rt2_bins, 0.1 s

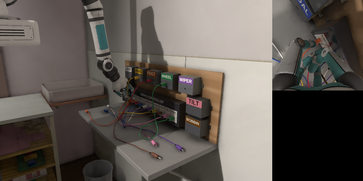R 643 154 103, 59 7 -80, 12 -99 0, 18, tips 0 -20 146, -20 6 98, 10 13 147, -8 11 147, 9 2 130. Base. Camera 85 -833 415, 51 83 -24, 85 -53 -2

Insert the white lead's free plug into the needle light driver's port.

0 125 131 130 127 127 141 227 128 128 128 128 128 128 128 128 128 128 128 128 128 128 128 128 128 128
